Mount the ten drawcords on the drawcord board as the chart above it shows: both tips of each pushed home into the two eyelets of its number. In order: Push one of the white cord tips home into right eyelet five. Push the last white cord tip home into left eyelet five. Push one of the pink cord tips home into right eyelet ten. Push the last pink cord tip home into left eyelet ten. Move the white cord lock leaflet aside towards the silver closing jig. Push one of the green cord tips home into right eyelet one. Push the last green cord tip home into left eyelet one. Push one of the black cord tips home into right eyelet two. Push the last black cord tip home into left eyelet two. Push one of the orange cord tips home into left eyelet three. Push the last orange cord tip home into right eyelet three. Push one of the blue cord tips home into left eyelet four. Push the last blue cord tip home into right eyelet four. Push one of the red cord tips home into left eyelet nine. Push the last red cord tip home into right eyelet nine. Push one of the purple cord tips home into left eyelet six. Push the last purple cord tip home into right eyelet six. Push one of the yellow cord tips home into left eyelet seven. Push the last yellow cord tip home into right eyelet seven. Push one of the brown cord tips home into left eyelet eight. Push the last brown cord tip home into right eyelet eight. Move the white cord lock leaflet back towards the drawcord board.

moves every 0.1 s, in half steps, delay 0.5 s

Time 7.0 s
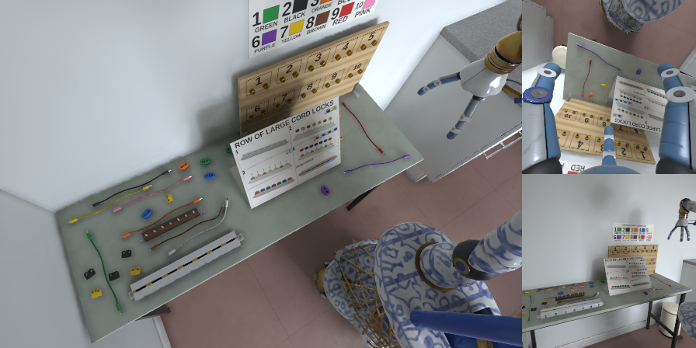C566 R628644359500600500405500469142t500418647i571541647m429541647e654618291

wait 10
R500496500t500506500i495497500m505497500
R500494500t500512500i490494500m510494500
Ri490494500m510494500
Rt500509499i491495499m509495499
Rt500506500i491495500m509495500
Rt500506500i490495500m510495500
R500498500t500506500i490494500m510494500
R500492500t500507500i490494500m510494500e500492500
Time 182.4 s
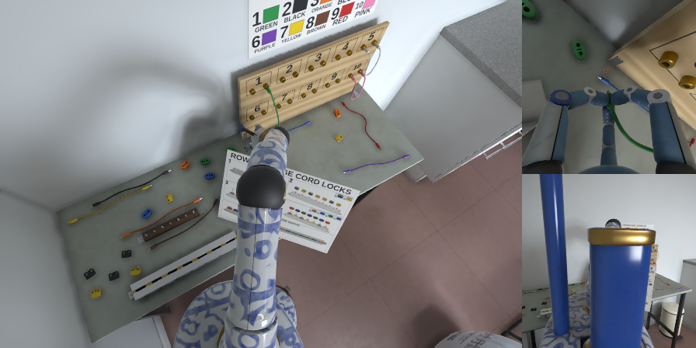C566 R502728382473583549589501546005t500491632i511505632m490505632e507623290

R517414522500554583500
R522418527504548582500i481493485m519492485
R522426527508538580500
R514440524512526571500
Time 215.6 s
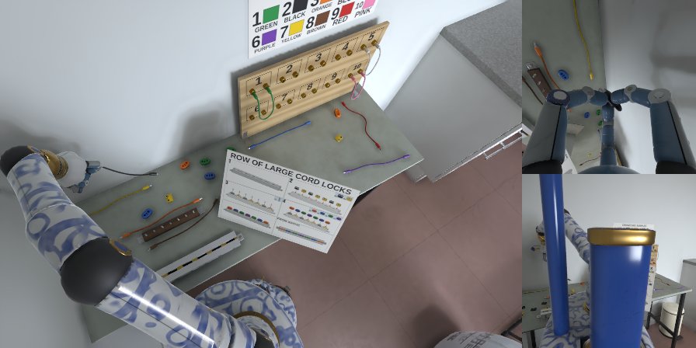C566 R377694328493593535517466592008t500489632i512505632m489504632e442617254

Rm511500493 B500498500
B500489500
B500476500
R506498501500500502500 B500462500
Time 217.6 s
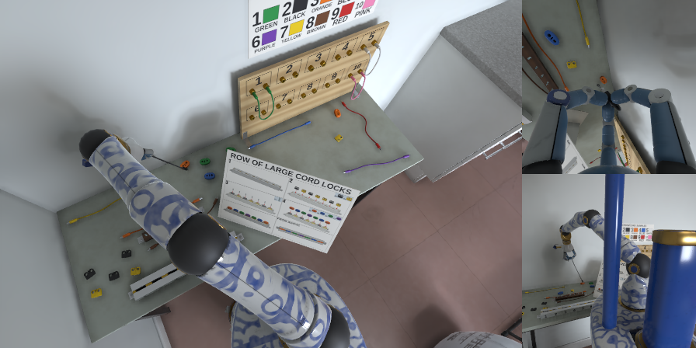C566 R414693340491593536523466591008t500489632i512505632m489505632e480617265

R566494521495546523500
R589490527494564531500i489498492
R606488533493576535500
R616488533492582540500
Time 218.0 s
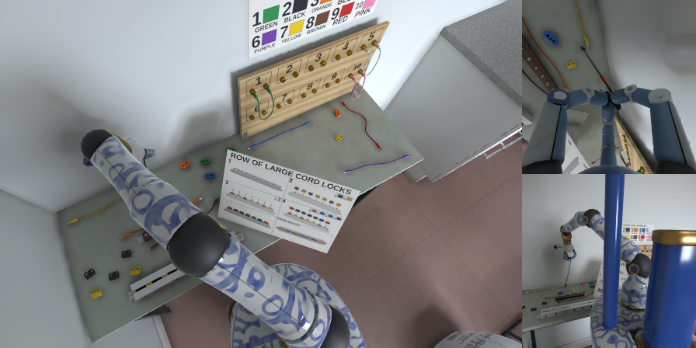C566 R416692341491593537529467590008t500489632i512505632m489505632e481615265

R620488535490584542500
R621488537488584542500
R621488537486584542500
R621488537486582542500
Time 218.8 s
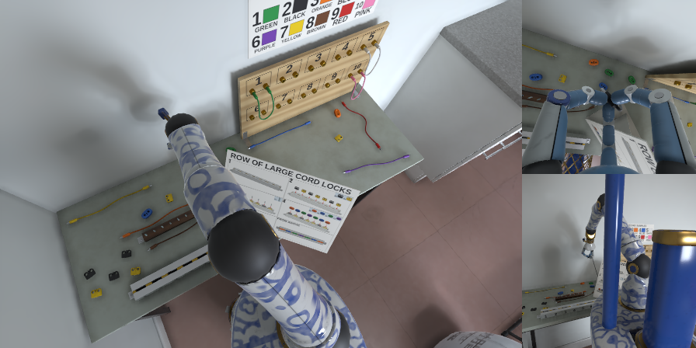C566 R458688354483590540598512515008t500489632i512506632m489505632e501597262

R618490545488564540500
R613492552491548536500
R608492561498532531500
R605494569503516524500
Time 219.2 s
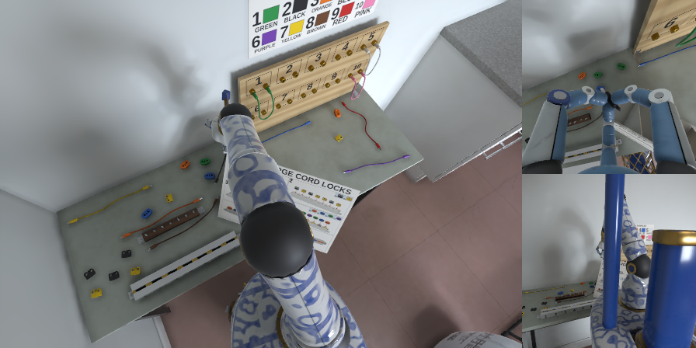C566 R484685362479588542580540455008t500489632i512506632m489505632e511593264

R602494576509506521500
R596496579513500518500
R593496579514498516500
R584500577512496512500
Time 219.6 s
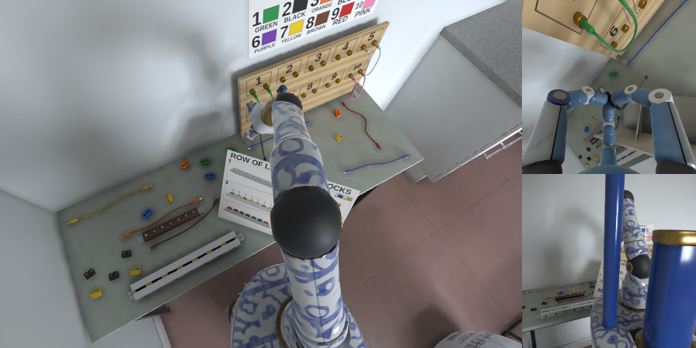C566 R507684374472585545545553428008t500489632i512506632m490505632e521594272

R572504574510496511500
R551510571507498509500
R534514566507500505500
R519516558
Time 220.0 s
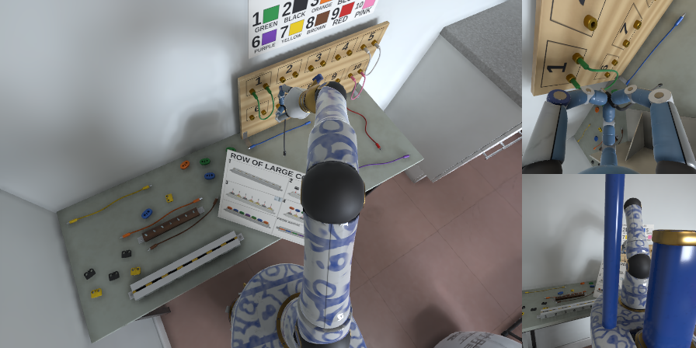C566 R528682390462577551535563431008t500488632i512506632m490506632e534602285

R507516549
R500514538
R494510527
R494504515
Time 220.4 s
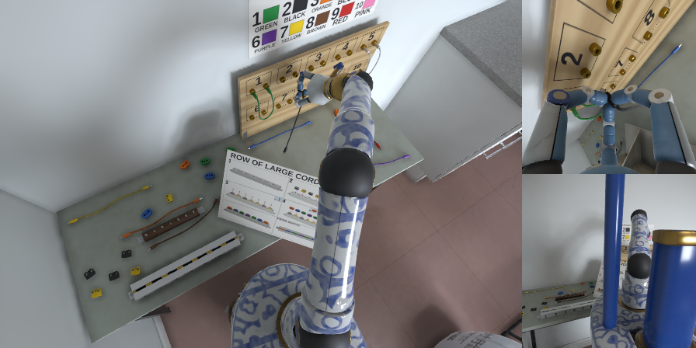C566 R540684405456572554532569435008t500488632i512506632m490506632e543615297

R495502509
hold
hold
hold
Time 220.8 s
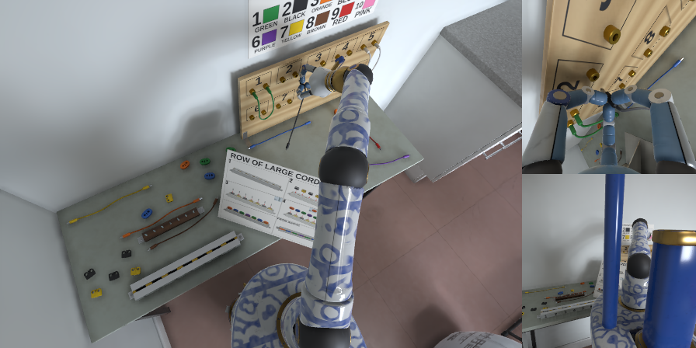C566 R541687414456571555532569435008t500488632i512506632m490506632e545625303

hold
hold
Rm510498493
R498498500
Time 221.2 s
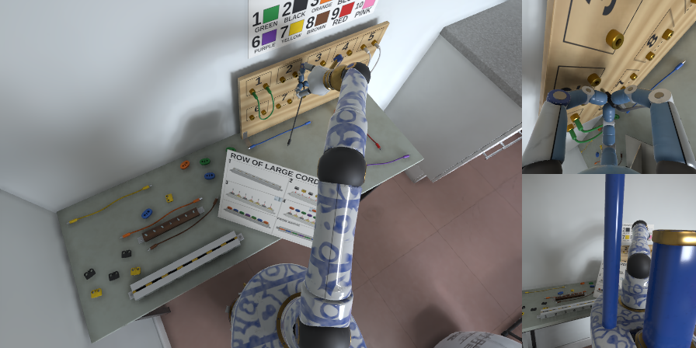C566 R540687415456571555532569435008t500488632i512506632m490506632e545626304

R497498505500504502500
R495498507500508502500
R495498509500508500500
R494498511500506500500
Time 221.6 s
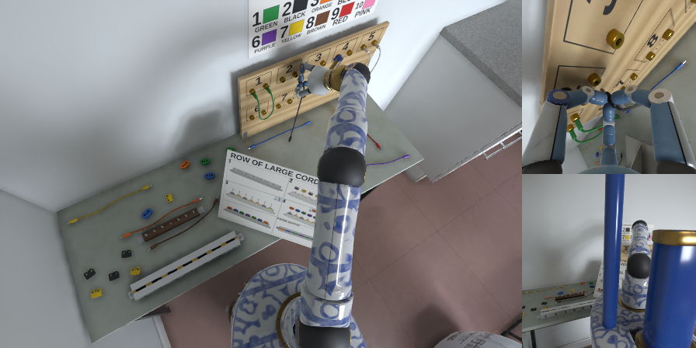C566 R540687415456571555532569435008t500488632i512506632m490506632e545626304

R496498513500504500500
R496500511
R494500511
R492498511t500504497i492496495m508496495
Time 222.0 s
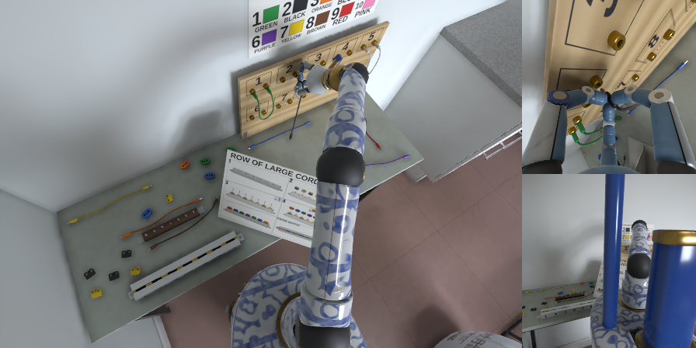C566 R539687416458571557529570434008t500488632i512506632m490505632e544626304

R494500511
R493500507t500503497
Ri492496495
hold
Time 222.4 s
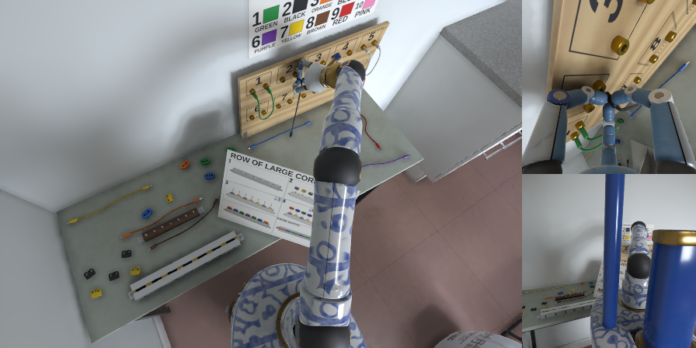C566 R539687419459571557527569434009t500489632i512506632m489506632e543628305

Rt500500501m508496494
hold
Ri494497496m506497496
R496500501t500499500i498499499m502499499
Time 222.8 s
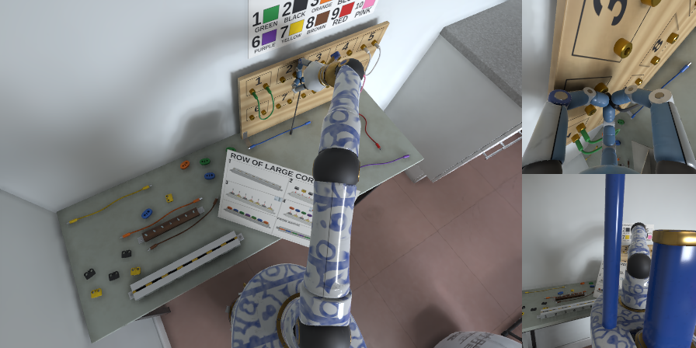C566 R538687420459571557527570434007t500491629i512506632m489506632e543629306

R498500498i501500500m499500500
Rt500498500i501501500m499501500
R500500500502500502500t500498500i502501500m498502500
R500502500509500505500t500497500i502502500m498502500
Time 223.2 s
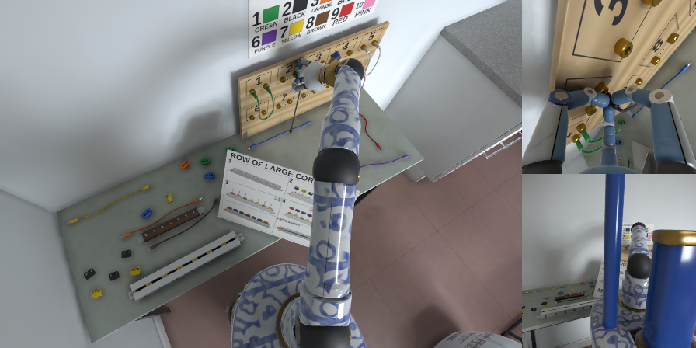C566 R538687420459571558527570434007t500492630i512506632m489506632e543629306

R502502498515502508500t500494501i504503500m496503500
R503502495524502513500t500494501m496502500
R503504495531502518500t500494502i502501500
R503506495535504521500e540482484
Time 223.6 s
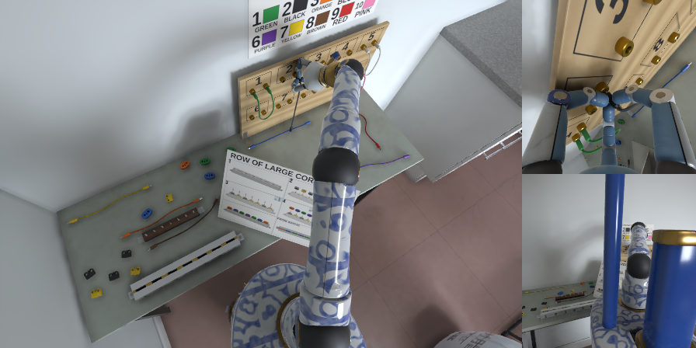C566 R538687419459570558527570434010t500490630i513507632m488507632e543628305

R505506495535504519500t500498502
R503506495528502514500t500499501
R504502497520502509500t500503501i498499501m503499501
R502500498509500507500t500505500i496498500m504498500
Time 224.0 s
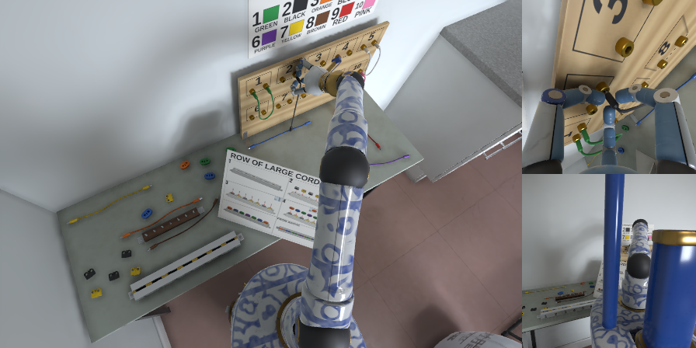C566 R538687419454556569520582446020t500483631i517509632m484509632e548623302

Rt500505500i496498500m504498500
Rt500505500i495498500m505497500
Rt500504500i496498500
Rt500504500i496498500m504497500
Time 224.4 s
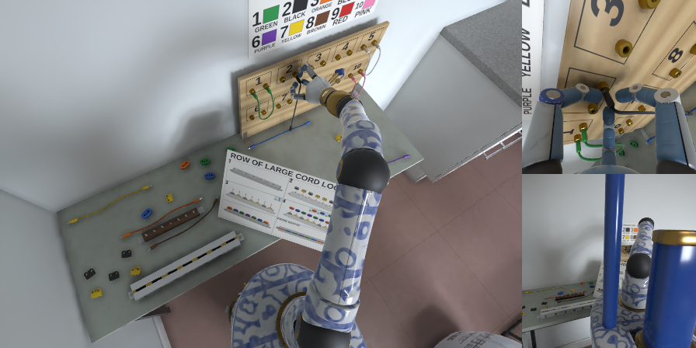C566 R539688419451536579509593463021t500482633i516509632m484509632e555622301

Rt500504500i501500500m500500499
Rt500503497i495497496m506497495
Rt500508493i488493490m513493489
Rt500512489i481489484m519489484
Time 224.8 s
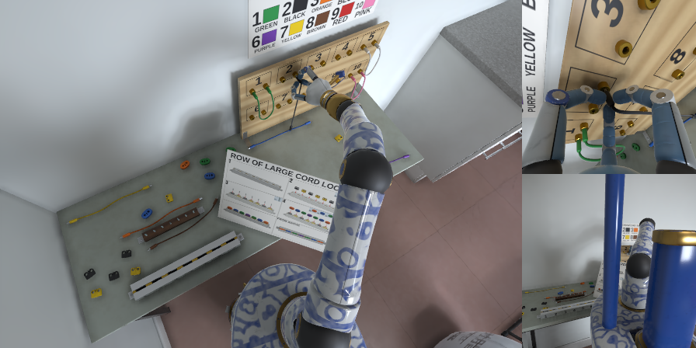C566 R539688418450535580508593464010t500488633i512507633m489507633e555623301

Rt500513489m518489484
hold
Ri483492486m517491486
hold
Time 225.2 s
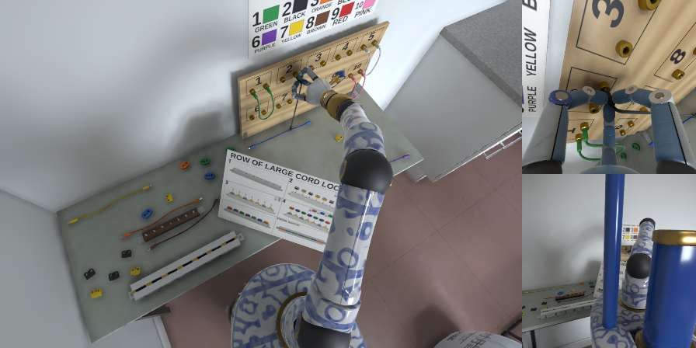C566 R539687419450535580508593464008t500489632i511506632m490506632e555623301

Rt500514489
hold
hold
hold
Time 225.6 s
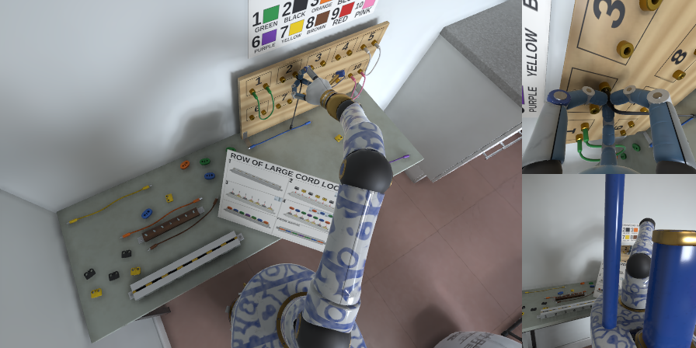C566 R539687419450534580508593465007t500489632i510505631m490505632e555623301

hold
R498504502502500500500
R497506505504502501500
R493506507504502501500
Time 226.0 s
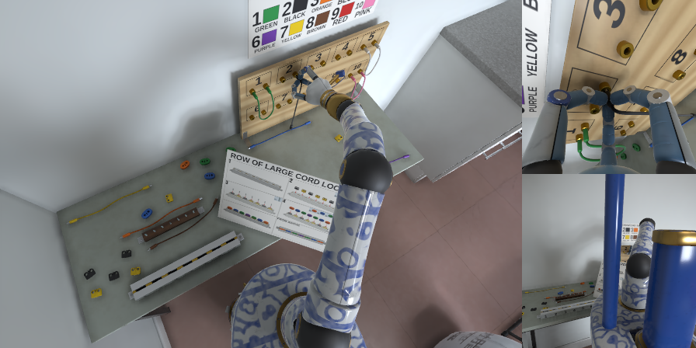C566 R539687419450534580507593465007t500489632i510505631m490505632e555623301

R490506512502500502500
R488504516
R486504518
R485504518500500500500
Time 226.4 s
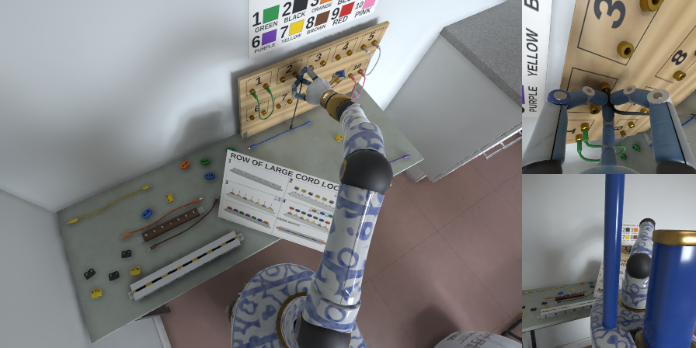C566 R539687419451533581507594466006t500489632i510505631m490505631e556623301

R486506516
R488506514t500512491i483490486m518490485
hold
hold
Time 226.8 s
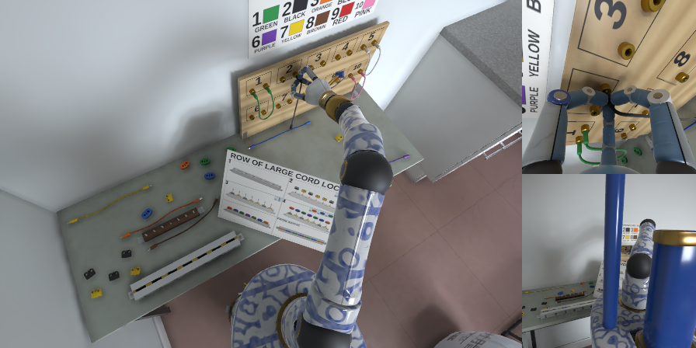C566 R538687420450531581506594467006t500490631i510506631m490505631e556624301

R490506512t500506496i490495494m510494494
Rt500500501i499500500m501500500
R491504509t500499500i500501500m500501500
R493504505t500498500i501501500m499501500
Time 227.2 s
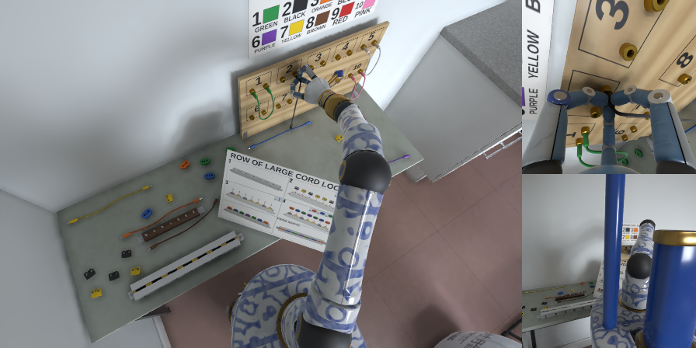C566 R538687420451531581506595468007t500490631i511506630m490506631e555625302

R498504500t500497500i501501500m498501500
R503502493t500497500i502501500
R506500489t500493501i506504501m494503501
R510500484t500493501
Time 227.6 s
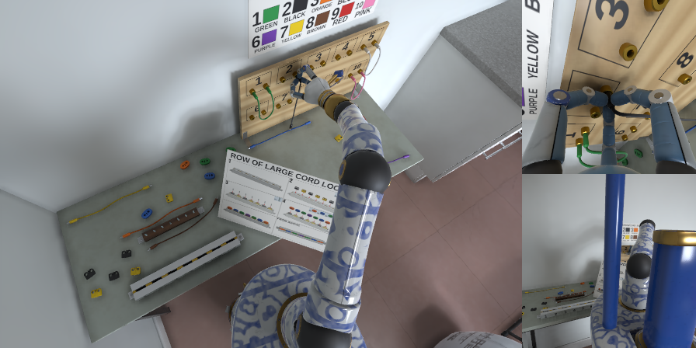C566 R537687421451531581506594468008t500489631i512506631m489506631e555625302

R515500476i504502501m495503501
R516500471502500498500t500498501i501501501
R516502471504496489500
R512508474509492476500
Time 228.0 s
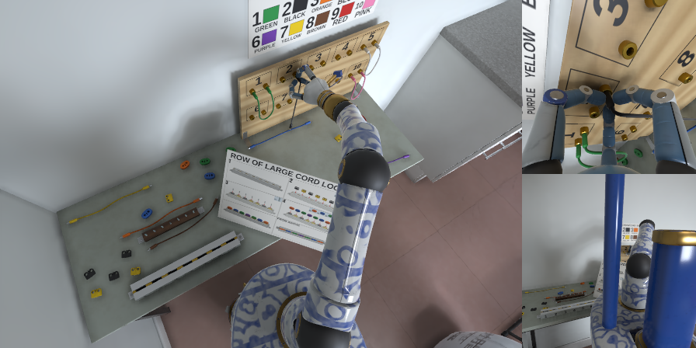C566 R537688420450531581506594468015t500485631i514508631m487507631e556624301

R509518480516486457500
R506530485522480440500
R503538490525472426500
R503544490528468417500
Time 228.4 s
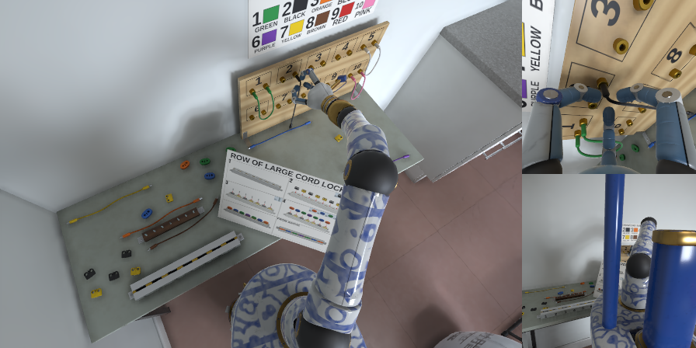C566 R541688414451531581509595469025t500479632i518510632m482510632e557620299

R501546490530464415500
R499546490530462415500
R499548492526458413500e463508511
R499548492521456412500e457510512
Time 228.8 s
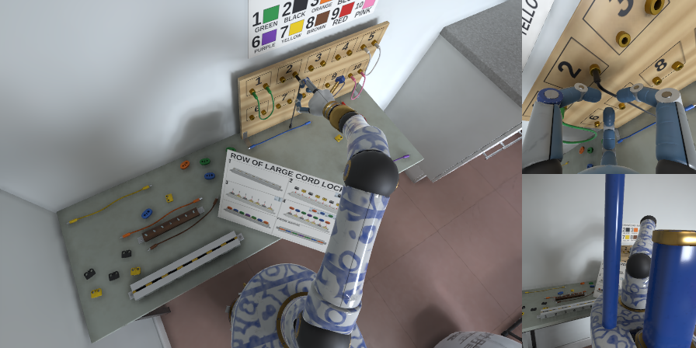C566 R543694411453539580550586487025t500480633i518510633m482510632e555619299

R497552494517454411500
R495558497511452409500
R492564501502448407500
R490568501494444406500
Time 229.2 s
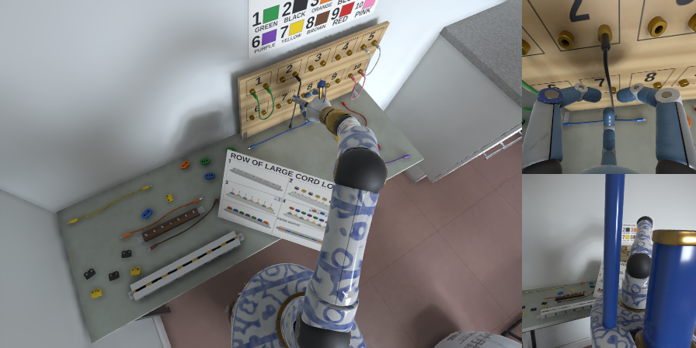C566 R543704408459550576589539522025t500480633i518510633m482510632e549621301

R490570501489440409500
R490568501485438413500e418564520
R490562501484440421500e422570518
R490552501482446436500e437570513
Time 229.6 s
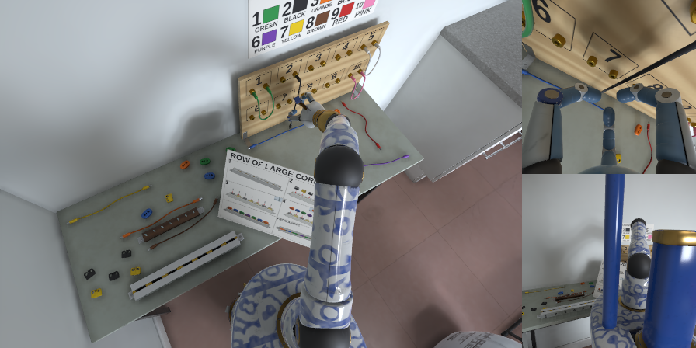C566 R542717408471567568579477556025t500480633i518510633m482510632e539625304

R496538501485462456500e461554508
R498524500490476473500
R498512500496490486500
hold
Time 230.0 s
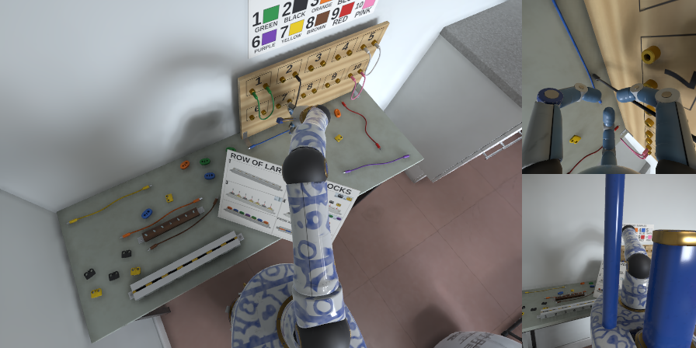C566 R541732408492585552521450584025t500480633i518510633m482510632e524637308

R500500498
R502498498500500500500
hold
hold
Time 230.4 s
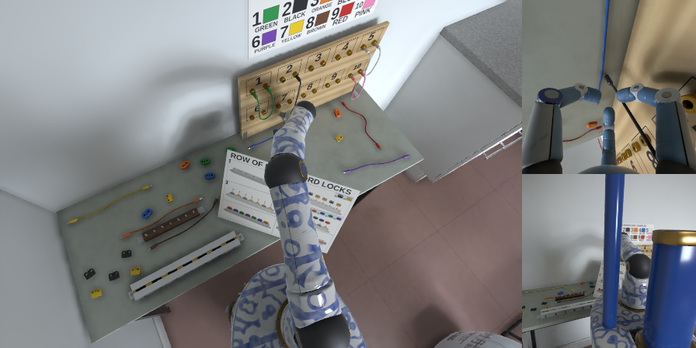C566 R541737408501589545492455589025t500480633i518510633m482510632e519645309

hold
hold
R502500500
hold
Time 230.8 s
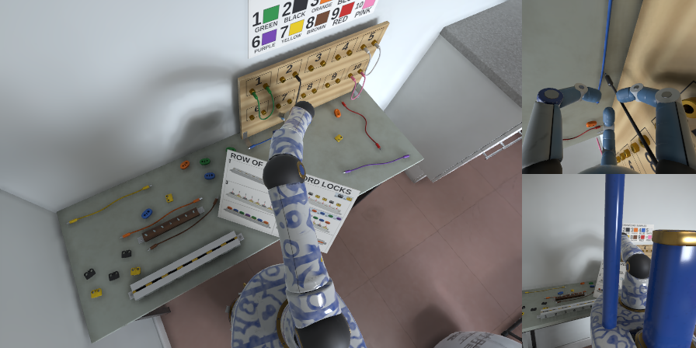C566 R540737407502589545492455589025t500480633i518510633m482510632e519645309

hold
hold
R501514508499500504500
R502530516499500506500
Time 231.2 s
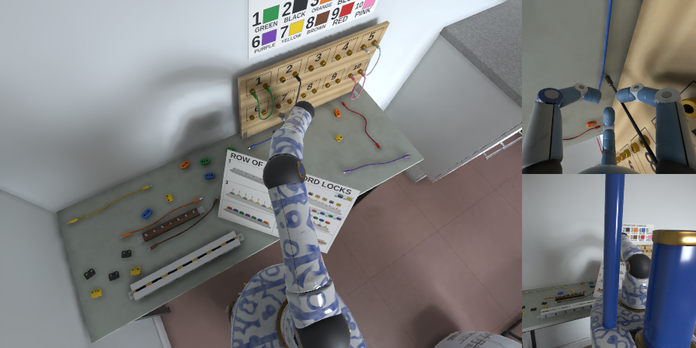C566 R541737407502589545492455589025t500480633i518510633m482510632e519645309

R503546524499500510500
R502552526500502512500
R499548522499502510500
R499536518
